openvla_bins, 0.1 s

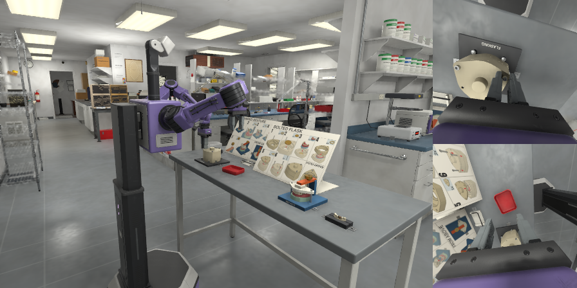R 111 -90 1371, -1 98 22, -84 11 -54, 50. L -78 17 1647, -1 98 22, -60 -18 78, 17. Base. Camera 471, 1 -98 -22

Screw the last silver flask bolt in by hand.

128 128 128 128 128 128 136 128 128 128 128 89 119 45 128 128 128
